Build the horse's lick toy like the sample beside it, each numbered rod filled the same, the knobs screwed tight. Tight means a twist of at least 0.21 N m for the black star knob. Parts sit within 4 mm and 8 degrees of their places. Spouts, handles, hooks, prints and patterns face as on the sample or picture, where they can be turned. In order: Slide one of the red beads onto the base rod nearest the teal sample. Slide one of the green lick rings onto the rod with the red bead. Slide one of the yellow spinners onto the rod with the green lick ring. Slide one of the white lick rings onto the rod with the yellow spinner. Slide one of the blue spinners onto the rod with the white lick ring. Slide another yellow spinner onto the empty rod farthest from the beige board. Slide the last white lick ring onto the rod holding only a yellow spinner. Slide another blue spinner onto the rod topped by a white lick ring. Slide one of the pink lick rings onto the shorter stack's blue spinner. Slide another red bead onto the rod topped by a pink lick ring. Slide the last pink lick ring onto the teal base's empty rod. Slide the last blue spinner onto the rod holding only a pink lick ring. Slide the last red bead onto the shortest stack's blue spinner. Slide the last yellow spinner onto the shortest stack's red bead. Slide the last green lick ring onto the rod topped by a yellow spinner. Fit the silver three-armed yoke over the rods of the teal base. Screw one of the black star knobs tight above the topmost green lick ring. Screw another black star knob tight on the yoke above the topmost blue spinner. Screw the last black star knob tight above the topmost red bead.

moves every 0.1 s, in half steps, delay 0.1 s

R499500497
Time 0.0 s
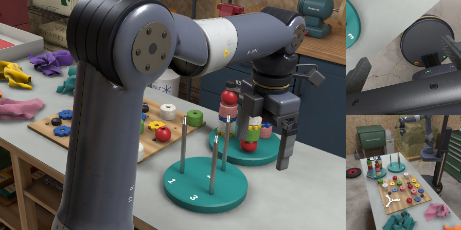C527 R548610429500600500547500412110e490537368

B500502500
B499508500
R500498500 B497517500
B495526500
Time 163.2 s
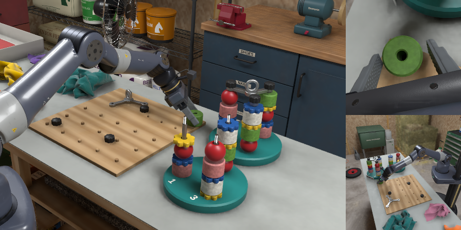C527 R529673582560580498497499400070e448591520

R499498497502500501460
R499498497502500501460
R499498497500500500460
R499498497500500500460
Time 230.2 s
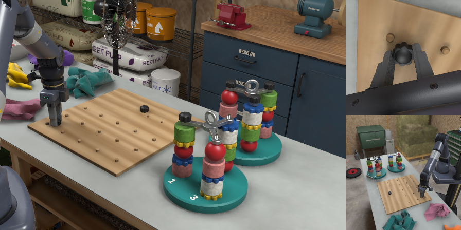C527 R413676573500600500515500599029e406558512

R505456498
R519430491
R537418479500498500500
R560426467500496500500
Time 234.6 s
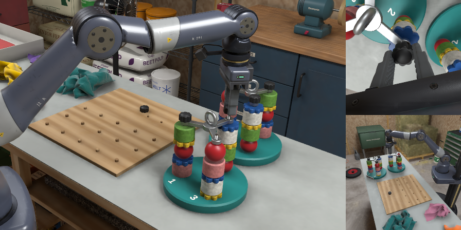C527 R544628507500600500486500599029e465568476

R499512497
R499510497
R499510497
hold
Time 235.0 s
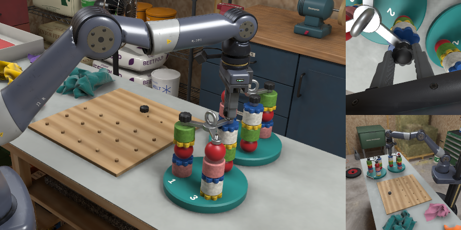C527 R544629507500600500486500599029e465568476

R499510497499500502500
hold
hold
R500502496500546500500
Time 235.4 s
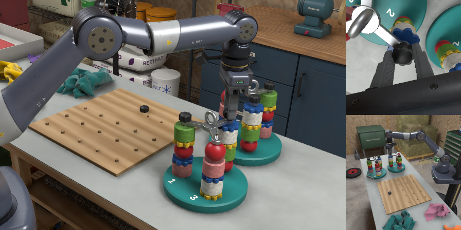C527 R544631507499600500486500599029e465569476

R500502496500594500500
R499502497500612500500
R499502497500612500500
R499502497500612500500
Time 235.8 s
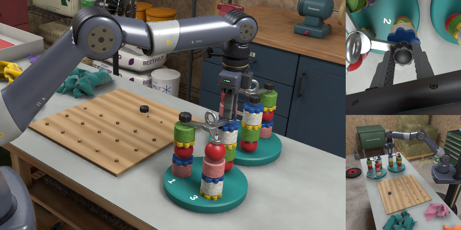C527 R544631507500600500548500588029e465568476

R499502497500612500500
R499502497500612500500
R499502497500612500500
R499502497500612500500
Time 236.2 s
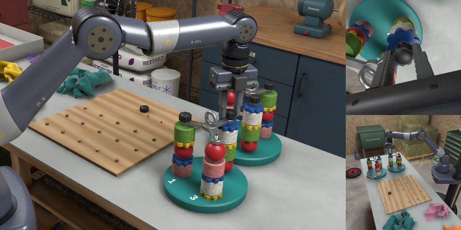C527 R544631507500600500597500522029e465568476

R501502498500612500500
R501502498500612500500
R501502498500612500500
R501502498500612500500
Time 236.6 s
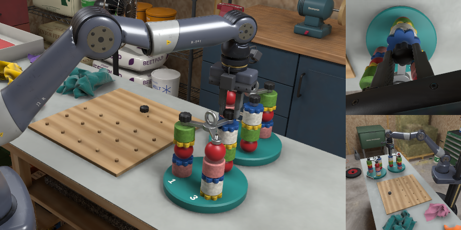C527 R544631507500600500582500443029e465568476

R501502498500612500500
R501502498500612500500
R501502498500612500500
R501502498500612500500
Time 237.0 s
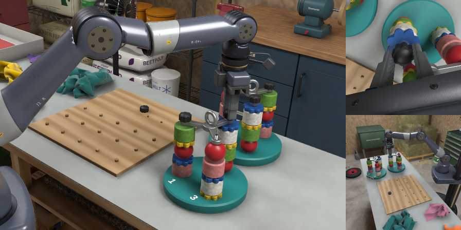C527 R544631507500600500513500401029e465569477

R503502499500614500500
R503502497500612500500
R503502497500612500500
R502502496500612500500
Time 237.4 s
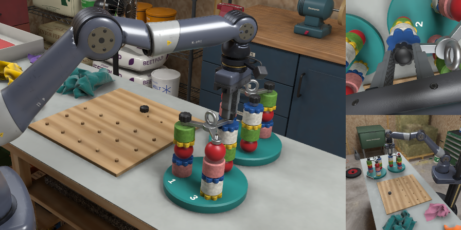C527 R544631507499600500434499425029e466569477

R502502496500612500500
R502502496498612499500
R502502496500612500500
R502502496500614500500
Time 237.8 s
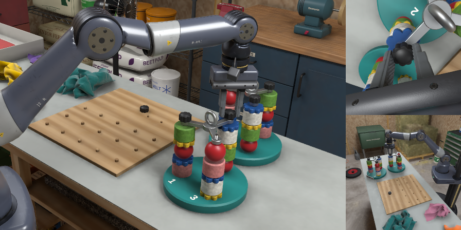C527 R544631507499600500400499498029e466569477

R502502496500612500500
R502502496500612500500
R502502496500604500500
R502502496500566500500
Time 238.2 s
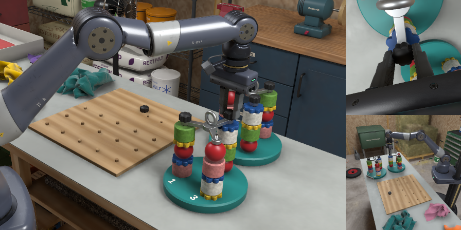C527 R544631507499600500431500573029e466569477

R502502496500524500500
hold
hold
R499498497
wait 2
